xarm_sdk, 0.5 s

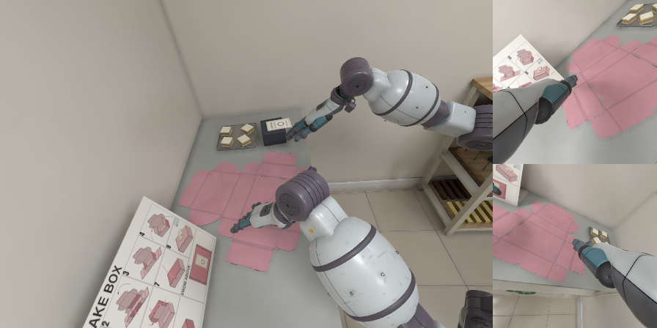R 687 -260 971, -18 -1 -98, 98 5 -18, 35, tips 72 128 92, 37 177 120, 6 190 126. L 706 121 922, -17 -3 -98, -97 -16 18, 34, tips 73 -128 92, 37 -174 124, 6 -190 126. Base. Camera 532 406 1549, 44 -57 -69, -87 -47 -17
right.set_servo_cartesian([686.6, -260.1, 970.5, -169.8, 0.1, 93.0])
right.set_gripper_position(251)
right.move_thumb(72.0, 128.0, 91.7)
right.move_index(37.2, 177.1, 119.6)
right.move_middle(6.2, 189.7, 125.8)
left.set_servo_cartesian([705.6, 120.9, 922.3, 169.9, -0.2, -80.3])
left.set_gripper_position(242)
left.move_thumb(72.5, -127.5, 92.1)
left.move_index(37.3, -173.9, 123.9)
left.move_middle(6.1, -189.7, 125.7)
base.move(0.0, 0.0, 0.0)

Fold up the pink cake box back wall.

right.set_servo_cartesian([761.3, -252.5, 914.4, -169.8, 0.1, 93.0])
right.set_gripper_position(248)
right.move_thumb(72.4, 128.4, 91.3)
right.move_middle(5.8, 189.3, 126.1)
left.set_servo_cartesian([733.6, 131.3, 883.0, 169.9, -0.2, -80.4])
left.set_gripper_position(241)
left.move_thumb(72.5, -128.5, 92.1)
left.move_index(37.7, -177.0, 119.1)
left.move_middle(5.9, -189.2, 126.1)
base.move(0.0, -0.2, 0.0)
